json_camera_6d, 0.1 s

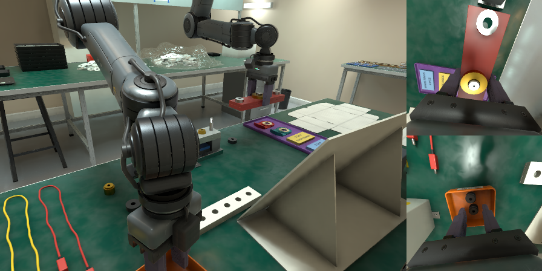R -52 201 380, -3 91 41, 61 -31 73, 37. L 194 -127 880, -4 91 42, -61 -35 71, 58. Base. Camera 1179, 3 -91 -42
{"right": {"position": [-0.052, 0.201, 0.380], "rotation": [-0.791, -0.274, 0.547, 0.611, -0.312, 0.727], "gripper": 0.037}, "left": {"position": [0.194, -0.127, 0.880], "rotation": [-0.788, 0.232, -0.571, -0.615, -0.352, 0.705], "gripper": 0.058}, "base": [0.000, 0.000, 0.000]}

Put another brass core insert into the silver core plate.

{"right": {"position": [-0.077, 0.182, 0.407], "rotation": [-0.893, -0.210, 0.398, 0.449, -0.360, 0.818], "gripper": 0.042}, "left": {"position": [0.194, -0.129, 0.879], "rotation": [-0.788, 0.232, -0.570, -0.615, -0.352, 0.706], "gripper": 0.048}, "base": [0.000, 0.000, 0.000]}
